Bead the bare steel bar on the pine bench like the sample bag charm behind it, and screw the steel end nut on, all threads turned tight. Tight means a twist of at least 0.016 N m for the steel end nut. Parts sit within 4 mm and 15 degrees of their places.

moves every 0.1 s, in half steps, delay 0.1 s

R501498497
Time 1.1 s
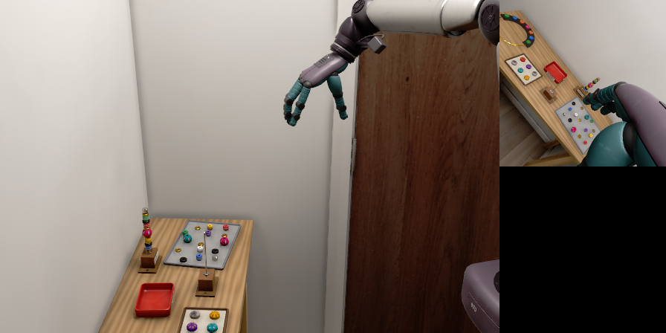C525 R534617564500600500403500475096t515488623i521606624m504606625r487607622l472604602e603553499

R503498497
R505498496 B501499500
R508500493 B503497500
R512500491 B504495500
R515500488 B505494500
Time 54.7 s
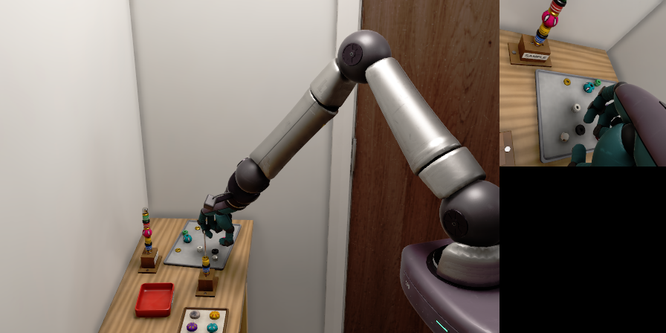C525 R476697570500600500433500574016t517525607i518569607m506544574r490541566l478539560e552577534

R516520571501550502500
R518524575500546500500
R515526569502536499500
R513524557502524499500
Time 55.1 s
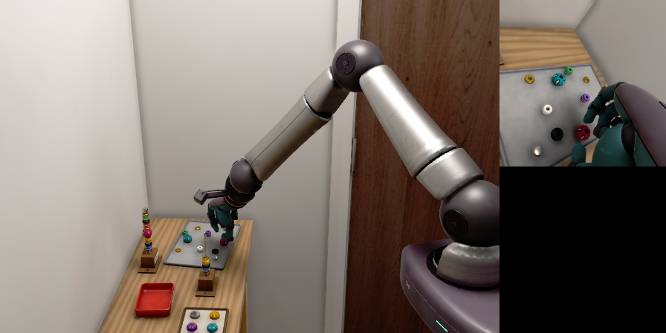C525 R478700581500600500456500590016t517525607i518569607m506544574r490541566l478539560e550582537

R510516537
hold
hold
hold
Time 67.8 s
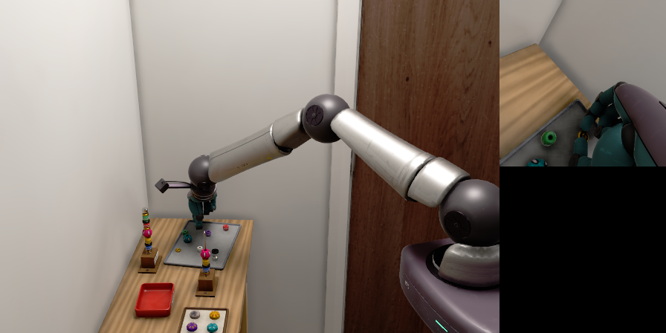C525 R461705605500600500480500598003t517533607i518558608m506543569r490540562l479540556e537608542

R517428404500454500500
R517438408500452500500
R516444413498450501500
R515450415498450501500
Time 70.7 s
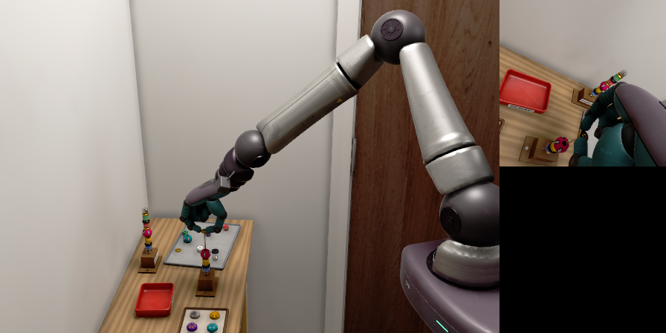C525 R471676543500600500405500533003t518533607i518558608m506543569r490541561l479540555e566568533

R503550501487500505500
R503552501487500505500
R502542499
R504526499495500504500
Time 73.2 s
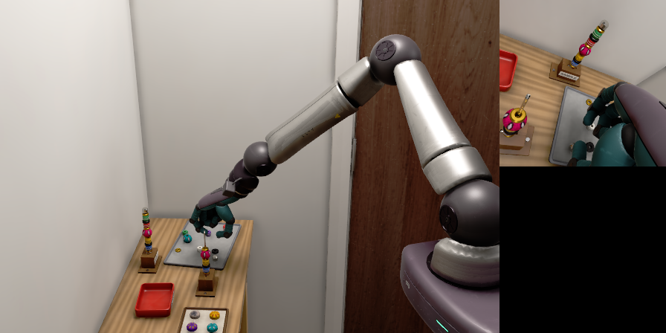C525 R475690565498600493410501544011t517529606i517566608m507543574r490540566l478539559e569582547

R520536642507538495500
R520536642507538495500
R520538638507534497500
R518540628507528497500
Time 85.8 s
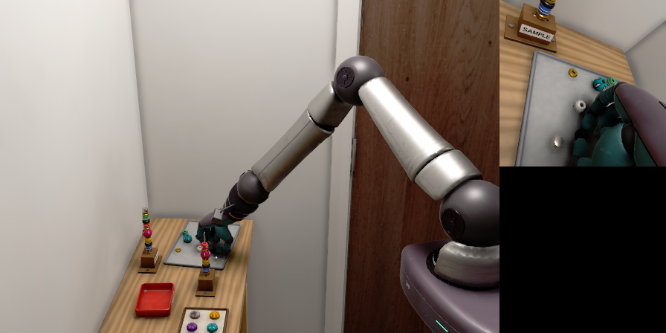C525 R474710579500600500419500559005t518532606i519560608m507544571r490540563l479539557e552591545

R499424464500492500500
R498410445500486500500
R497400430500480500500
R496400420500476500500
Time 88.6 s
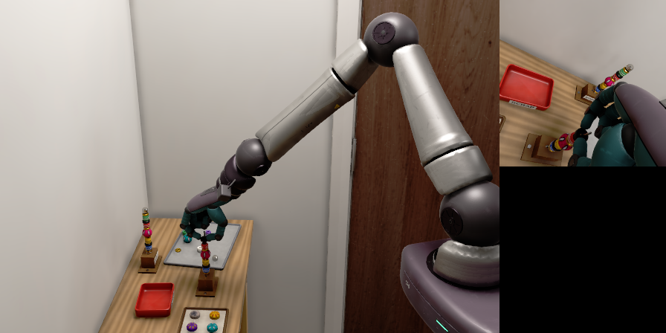C525 R471681543500600499406500533005t518532607i519560608m507544569r490541561l478540555e563569533

hold
hold
hold
Rt500501499i500498499
Rt499500500i500499500
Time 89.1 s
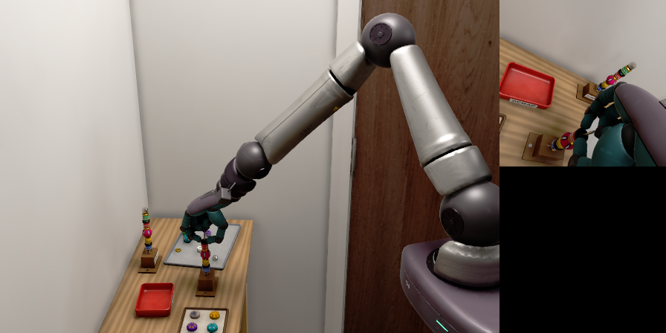C525 R471682543500600499406500533005t518532607i519560608m507544569r490541561l478540555e562569533

Rt500497501i500502500
Rt500495500i500505500
Rt500496500i499506500m500500501r500500501l500500501
Rm500500503r500500502l500500502
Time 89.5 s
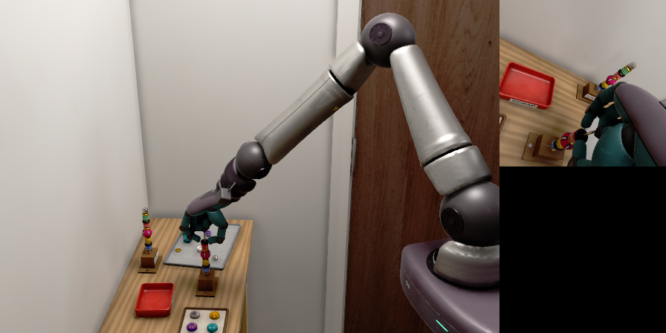C525 R471682543500600499406500533010t518529607i519563608m507544569r490541561l478540555e562569533

Rm500500504r500499503l501499503
Rt500501500m500500504r500500502l501499503
R503500507r500500502
R505500524i500500499r500500502
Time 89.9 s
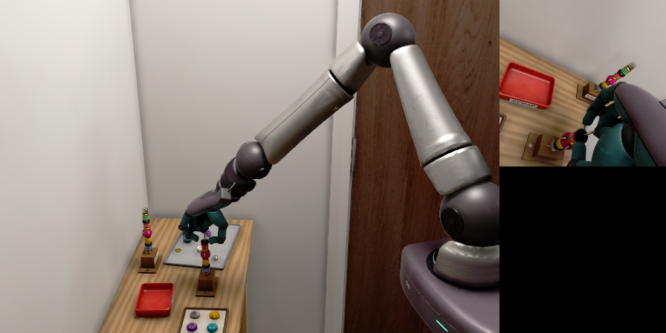C525 R471682543500600499406500533012t518528607i518566608m507544573r490540564l479539559e562569533

R502506551
R494514579500504500500
R481526603500508500500
R471536620500514500500
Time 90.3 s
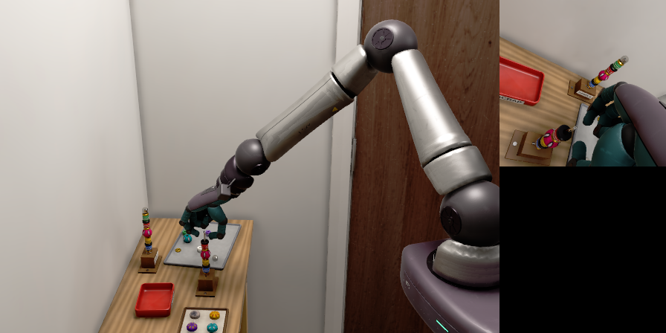C525 R470683552500600499406500534011t518528607i518566607m507544574r490540566l479539559e564573538

R462542626500516500500e483590558
R459546629501520502500m499500501e473592549
R456548626503520501500e466598541
R454550627503520501500e462604536
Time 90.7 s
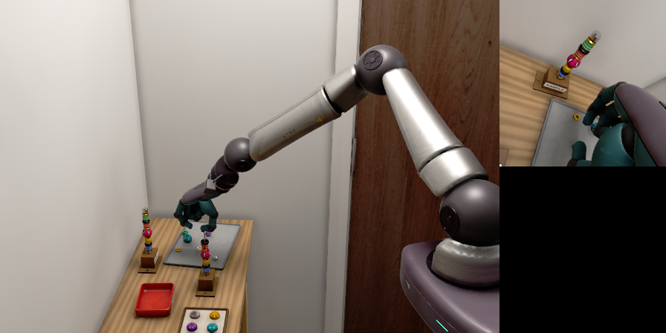C525 R464690572500600499409500542011t518529607i518566607m506544574r490540566l479539559e563587548

R454552622503518501500
R457552619503516501500
R464548601502512499500
R474540578502508499500
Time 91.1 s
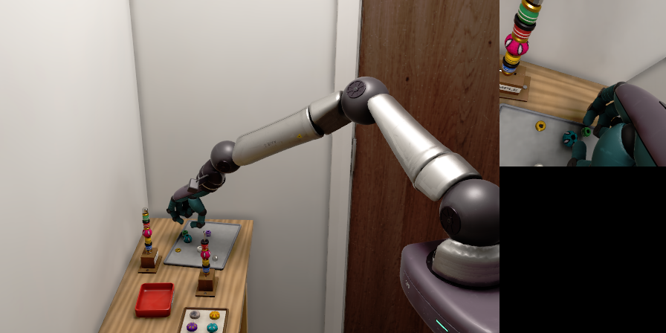C525 R456699591500600499414500551011t518529607i518566607m506544574r490540566l479539559e557605554

R483526551
hold
hold
hold
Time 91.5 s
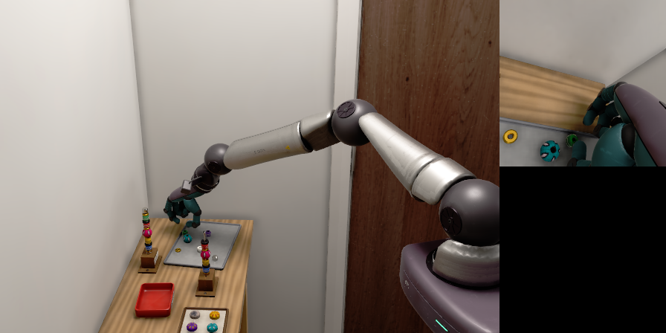C525 R453703600500600500415501553011t518529607i518566607m506544574r490540566l479539559e553617555

hold
hold
R504508499
R503516497
R505528496
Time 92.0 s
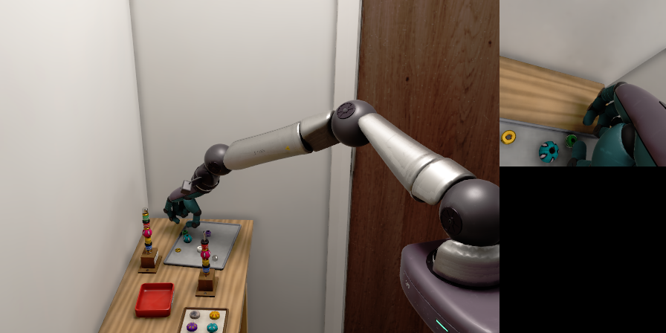C525 R453704600500600500415500553011t518529607i518566607m506544574r490540566l479539559e553617555

R503530497
R504528499
R504522499
hold
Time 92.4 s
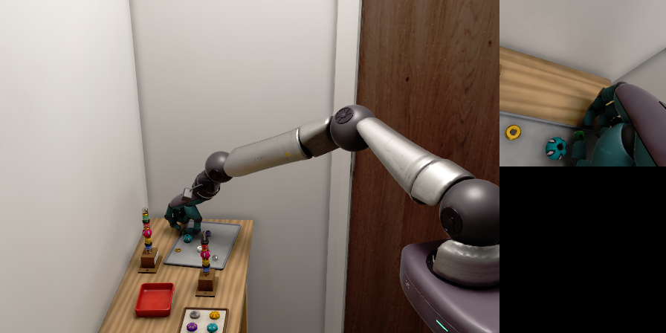C525 R453709600500600500415500553011t518529607i518566607m506544574r490540566l479539559e552620555

hold
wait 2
R503498497
R507498495
R511498494
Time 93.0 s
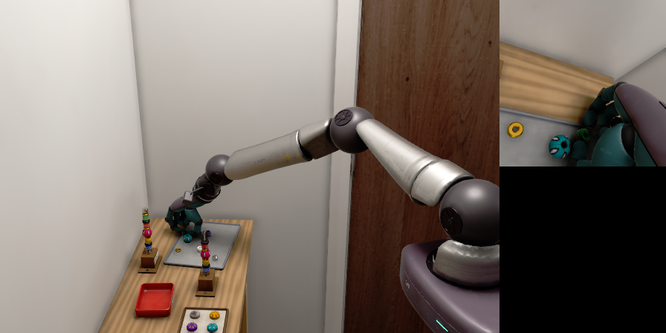C525 R454710600500600500415500553011t518529607i518566607m506544574r490540566l479539559e552621555

R512498493
R512500493
R512500493
R512500493
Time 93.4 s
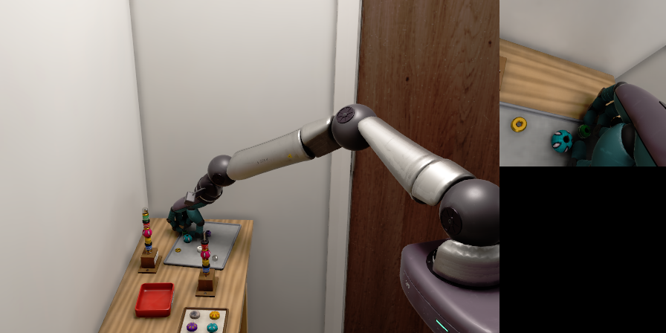C525 R455710599500600500415500553011t518529607i518566607m506544574r490540566l479539559e553620555

R511500494
R509500495i500500501
hold
hold
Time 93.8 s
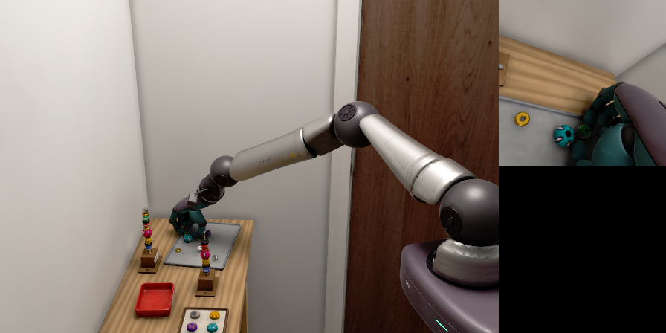C525 R456710598500600500415500553011t518529607i518566608m506544574r490540566l479539559e554619556

hold
Rt500505499i500495500
hold
Rt500504500i500495500
Ri501495500
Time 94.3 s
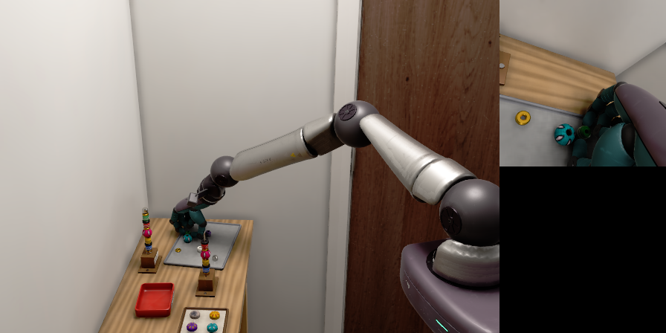C525 R457710598500600500415500553006t518532606i518563608m506544574r490540566l479539559e555618556

Ri501495500
Rt500499500i500499500
Rt500500498i500499498m500500499r500500499l500500499
Rm500500497r500500497l500500498
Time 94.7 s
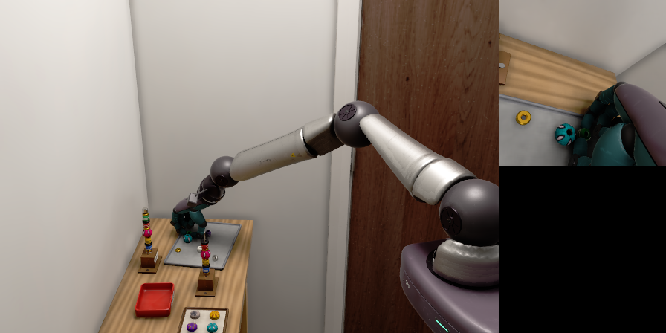C525 R456710598500600500415500553004t518532607i518559609m506544574r490540566l479539559e554618556

R502496499t500503499i500497499l500500497
R503484497t500502500m500500497r500500497
R505466490m500500497r500501498l501501498
R508442471501498502500e511440494
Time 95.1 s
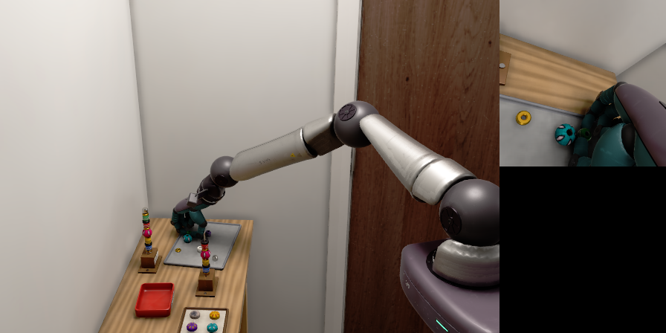C525 R456710598500600500415500553004t517533606i518559608m506544571r490540563l478539557e555618556

R515424449501496502500t500502499m500500498r500501499
R521414426500492500500i500497499l500500499
R528414406500488500500
R530418392500486500500
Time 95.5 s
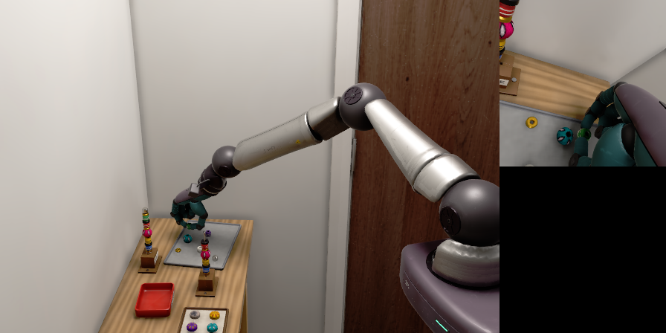C525 R458700592499600500414499552003t517533606i518559608m506544569r490541561l479540555e557606554

R531420385500484500500
R533422383499484498500e535402461
R533422385497482499500e536408459
R533422385497482499500e537414456
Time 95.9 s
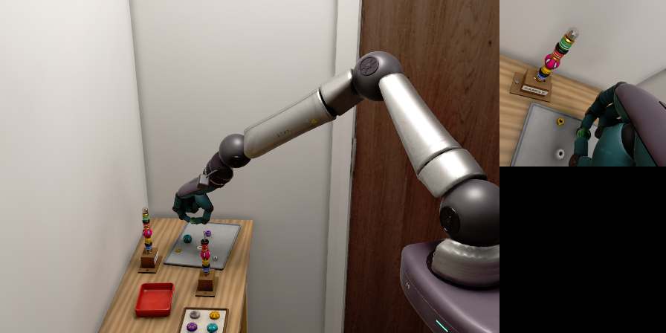C525 R462687575499600501410499544003t517533606i518559608m506544568r490541561l479540555e563589549

R531424384497484499500e536420454
R530430386500486500500
R529440391500488500500
R525458409
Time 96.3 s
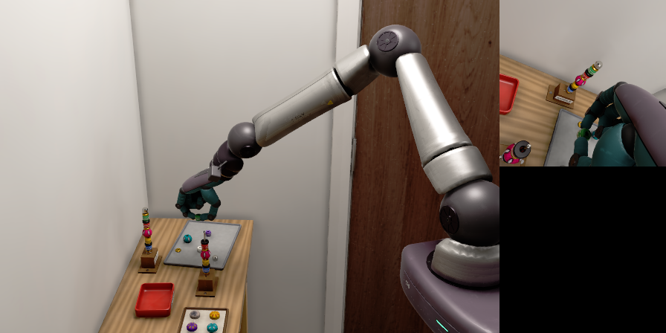C525 R467675556499600500407499536003t517533606i518559608m506544568r490541561l479540555e568575541

R521476430
R512490457
R507496478
hold
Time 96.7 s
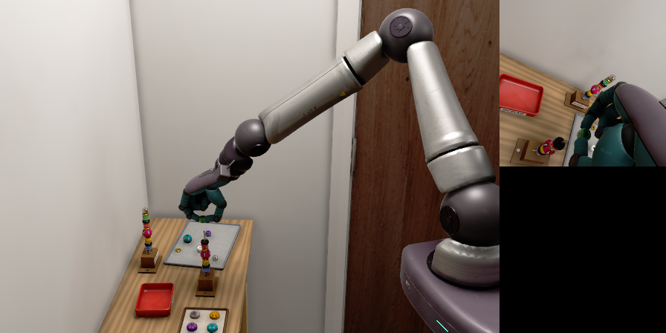C525 R471670544499600501406499533003t517533606i518559608m506544568r490541561l479540555e570567534

hold
hold
R502510499503500501500
R502520499503500503500
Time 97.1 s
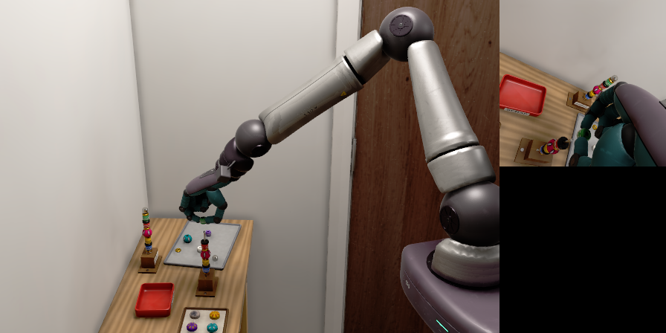C525 R471670543500600500406499533003t517533606i518559608m506544568r490541561l479540555e570566534

R503526497
R503524497503500503500
R504520499
R502518499
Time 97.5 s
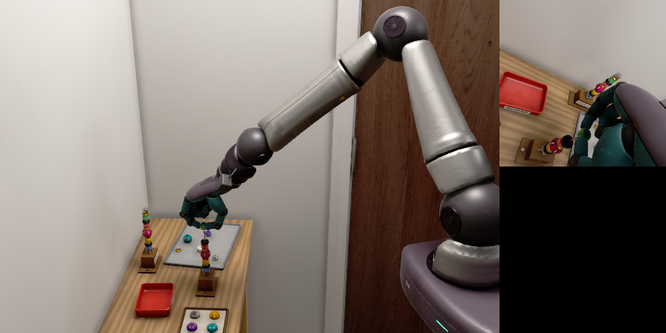C525 R471674543498600502406498533003t517533606i518559608m506544568r490541561l479540555e567566532

R502520499
R502524499
R502528499e475504490
R503528497499500498500e476506494
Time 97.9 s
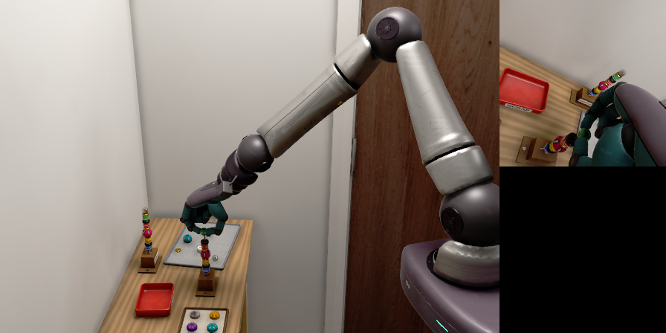C525 R471677543498600502406497533003t517533606i518559608m506544568r490541561l479540555e564566530

R501520497e483506496
Re491504499
hold
hold
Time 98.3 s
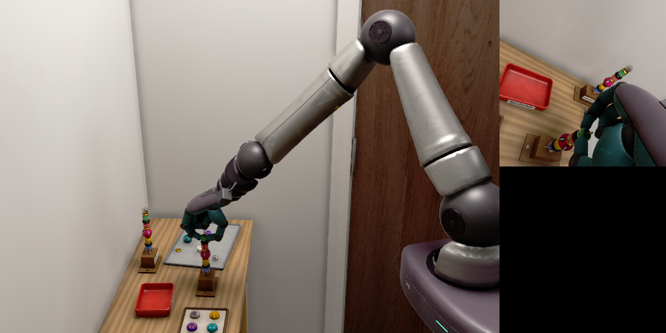C525 R471680543499600502406498533003t517533606i518559608m506544568r490541561l479540555e561567529

hold
hold
hold
hold
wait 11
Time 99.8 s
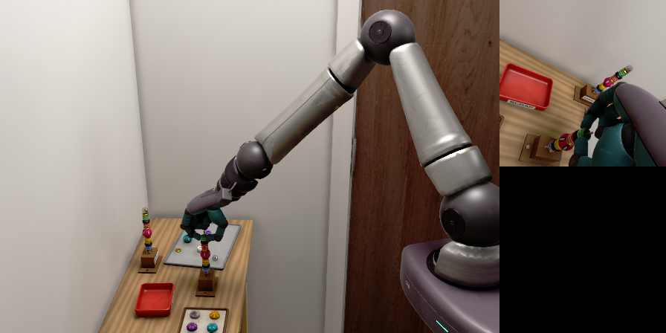C525 R471680543499600502406498533003t517533606i518559608m506544568r490541561l479540555e561567529

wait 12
Rt501501500
Ri500498499
Rt500499500i500501500
Rt500497501i500503500
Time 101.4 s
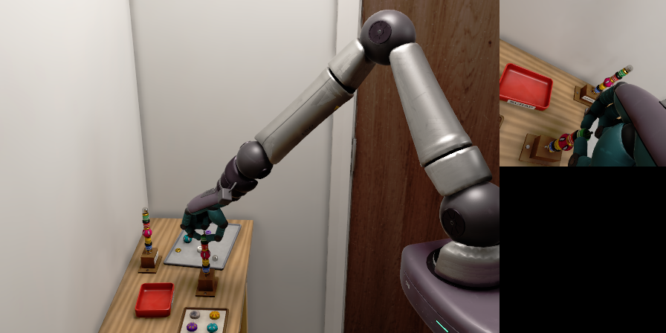C525 R471680543499600502406498533003t518533606i518559608m506544568r490541561l479540555e561567529

Rt499495501i499505500
hold
Rt500499499i500503500m500500502r500500502l500500502
Rm500500504l500499502
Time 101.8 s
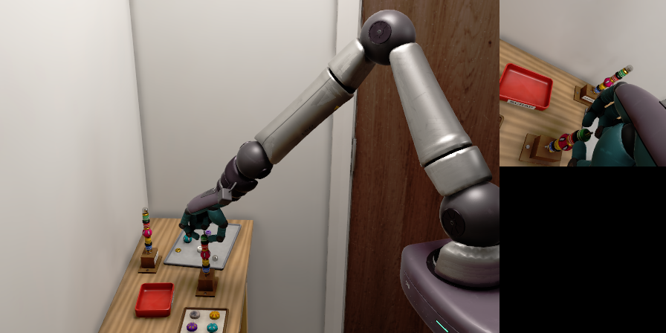C525 R471681543499600502406498533011t517528607i518564608m506544568r490541561l479540555e561567529

Rt500501499m500500505l500499504
R504500509i500500499r500500502
R505502524r500500502
R497510548500504500500m500500501r500500502
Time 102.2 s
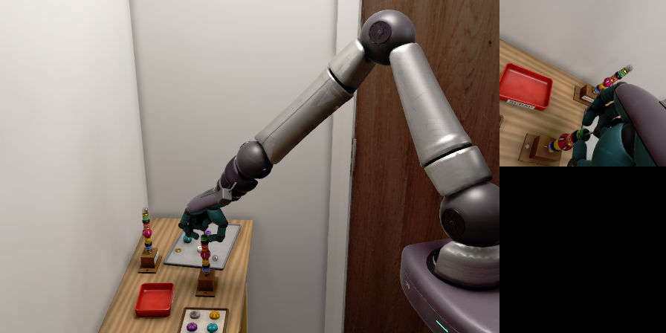C525 R471681544499600502406498533010t517529606i518565608m506544573r490541564l478539559e561567530

R485524572498512501500
R466538590498522501500r500499501
R452552599498530501500r500499501
R440562602499536498500
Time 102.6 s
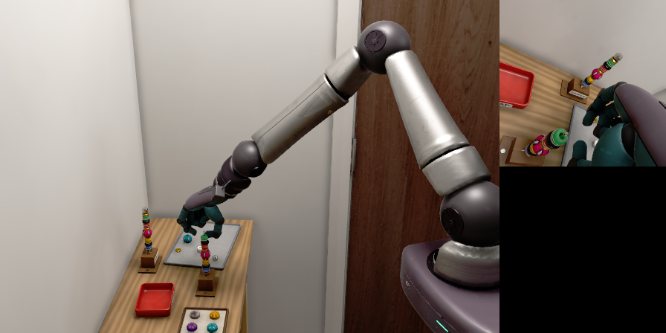C525 R468685555499600501408499540010t517529606i518565608m506543574r490540565l478539559e561573536

R435566599499538498500
R436568597499538498500
R439566592500534500500
R451556579500526500500
